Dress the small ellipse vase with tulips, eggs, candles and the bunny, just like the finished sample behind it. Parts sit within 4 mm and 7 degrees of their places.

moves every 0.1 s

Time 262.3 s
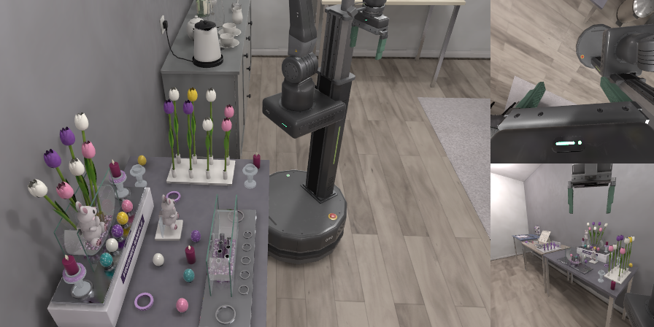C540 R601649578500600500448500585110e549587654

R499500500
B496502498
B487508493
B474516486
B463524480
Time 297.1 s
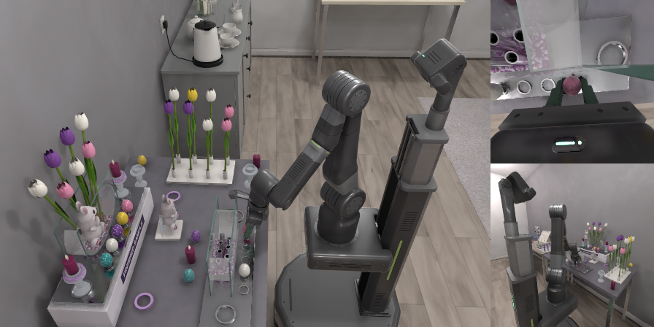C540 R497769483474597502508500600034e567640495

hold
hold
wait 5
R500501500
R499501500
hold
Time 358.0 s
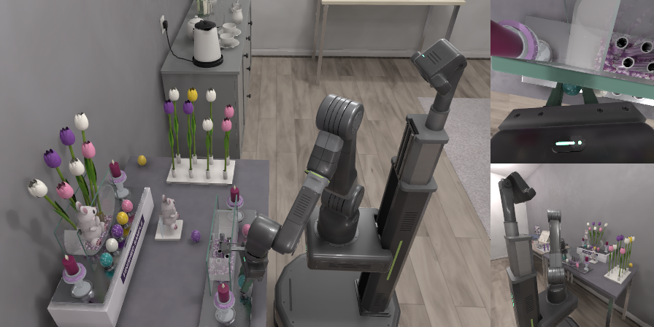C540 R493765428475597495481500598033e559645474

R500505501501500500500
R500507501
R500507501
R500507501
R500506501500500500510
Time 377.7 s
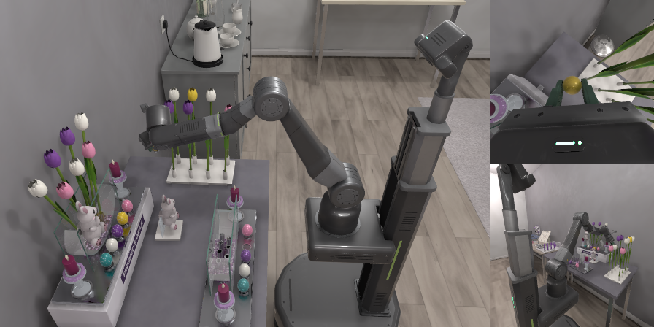C540 R416721544474583549578488562034e516648504

R548485462500495499500
R550488463499495500500
R552491463499495500500
R553493464499495500500
R553495465498495500500
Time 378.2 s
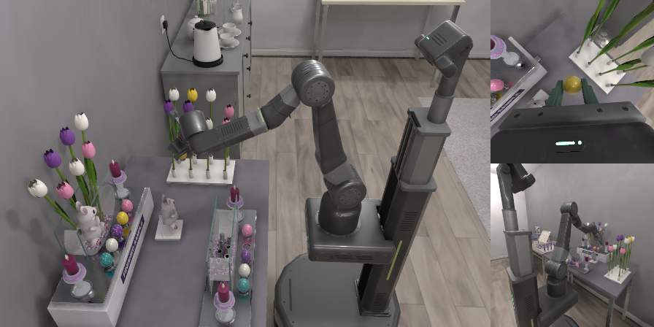C540 R444716523469583546571489569034e544633498

R553497465498495501500
R554498465498496501500
R554500465498495501500
R553502465498495500500
R552505464498495500500
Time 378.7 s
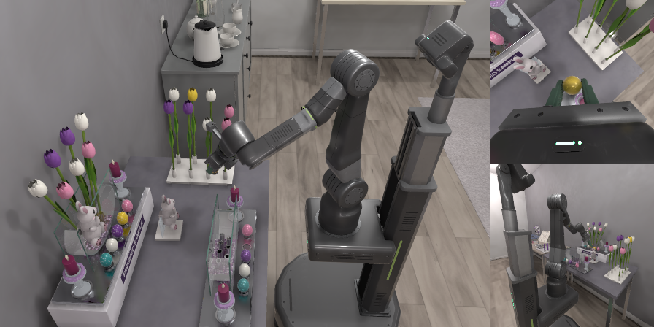C540 R473716504463584540564492576034e572627500

R551508463498494500500
R549513462497493501500
R546519461497493500500
R539528461497492500500
R530537463497491499500
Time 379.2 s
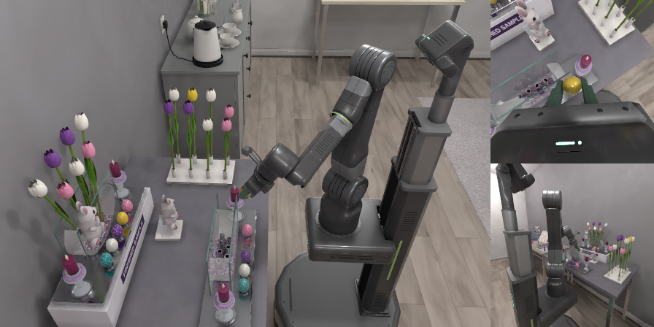C540 R497726484456584532553496584034e586627508

R515546469497491499497
R502553474497492499500
R493556478497492499500
R490555482497491499500
R492548486497491499500
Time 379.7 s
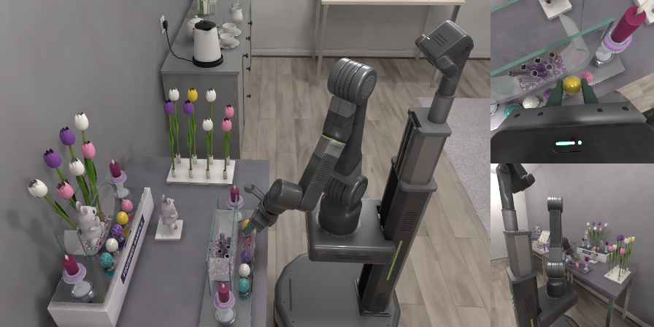C540 R497754472453586521539499592034e568628490

R494538489498492499500
R496526494499495500500
R498516498499497500500
R500507499
hold
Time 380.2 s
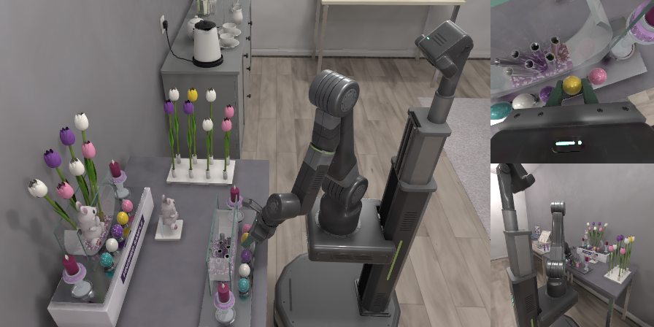C540 R495764469452586516533500595034e555632482

R500500501
R500500501
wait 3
R500500501
R499500502
hold
hold
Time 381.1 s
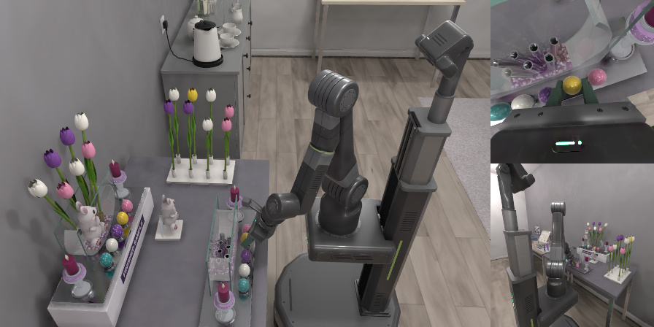C540 R495765470452586516533500595034e555632482

hold
R501504500
R502509500500500499500
R502510500
R501509500500500500510
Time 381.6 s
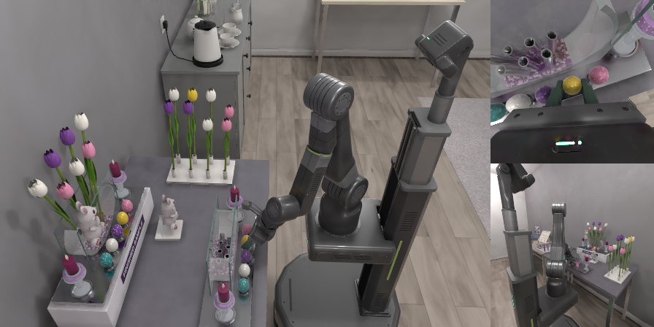C540 R496768469453587517533500594034e552633480

R500505501500500500508
hold
hold
hold
hold
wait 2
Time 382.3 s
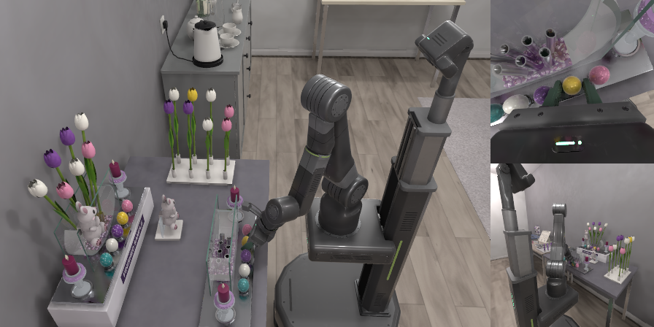C540 R496769470453587517533500594042e550634479

R500492500
R500483500
R500474501500499500500
R500467501501497499503
R500458501503494497500
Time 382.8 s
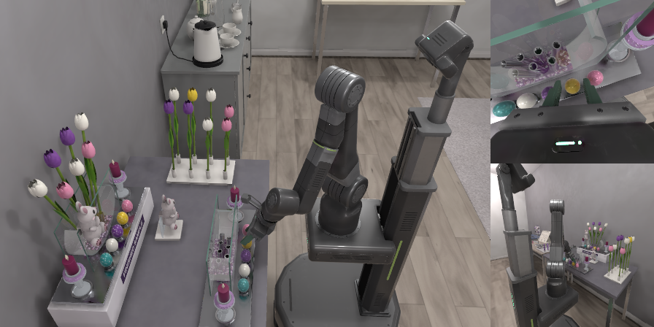C540 R495759470453587516531499595042e562630486

R501450501504491495506
R502443502504488493500
R502437503504487492504
R501435505504488492500
R500434507503489493504
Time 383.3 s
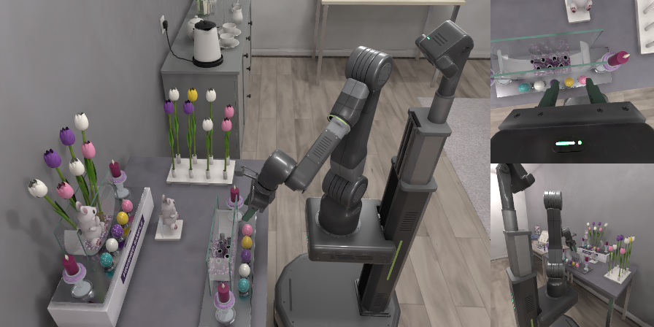C540 R496731470460591513512491599052e584627507

R499434511502490495500
R498435515502492496504
R495438520502494496500
R489442525501495497504
R475450530502492497500
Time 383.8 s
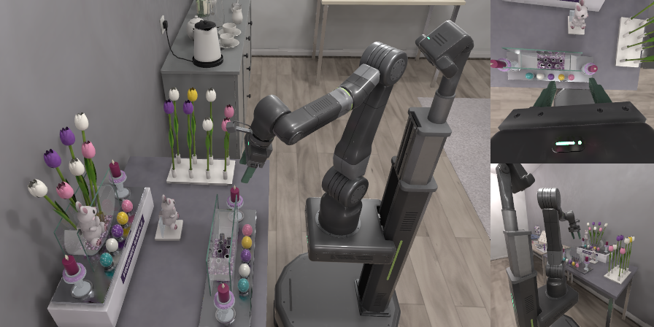C540 R494693479467594508493489599064e596628514

R461461532505488496504
R450476531507484494500
R443488530508481494500
R438496526507480494500
R437501520507479493500
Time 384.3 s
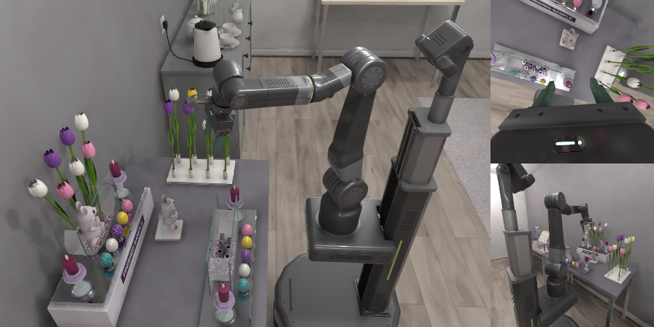C540 R468680495475596509462482591068e574627501

R437507511505479492500
R439513502502480491500
R447521494500482491500
R456530488498484492500
R468543487497487493500
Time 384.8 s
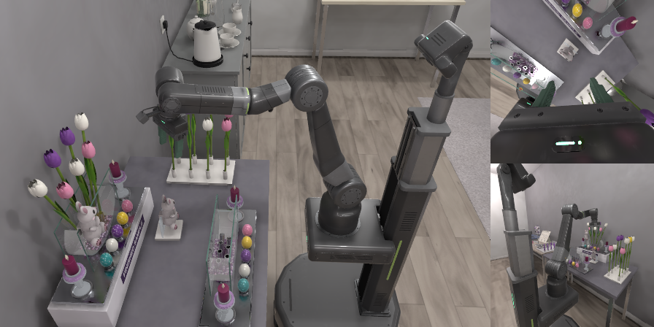C540 R437690495489599504430489571068e536637495

R478555490498489495500
R487560494499492497500
R494560496499494497500
R498552499499495498500
R499542500499497499500
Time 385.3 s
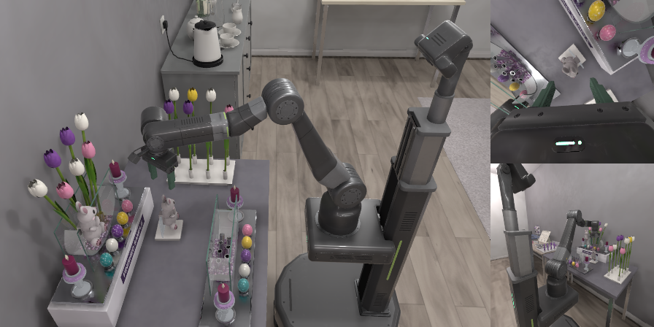C540 R430721492497600501419497559068e523644493

R501527500499498500500
R501517500
R501507500
hold
hold
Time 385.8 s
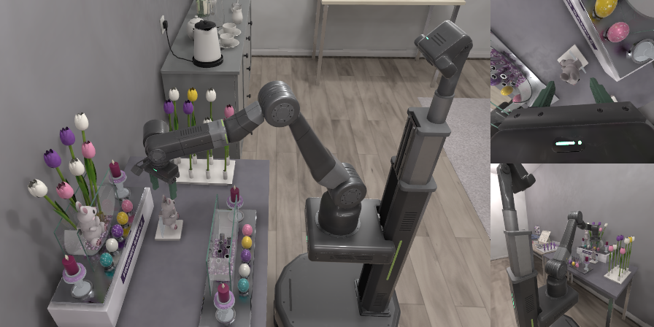C540 R429730492497600500418498558068e521646492

hold
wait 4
R502504500
R502511500
R502521501
R502527501500501500497
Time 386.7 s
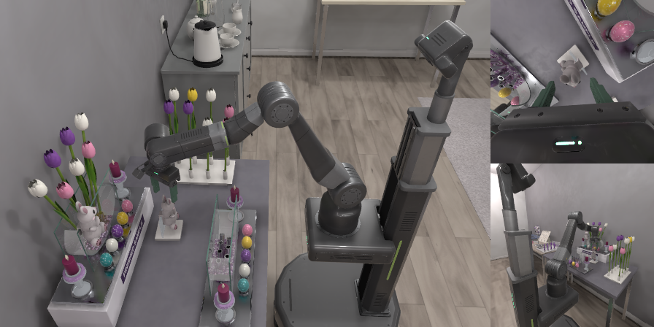C540 R430735492497600500418497558068e520646492

R501528501
R501525500
R502518500
R502511501
R501504501500500500491
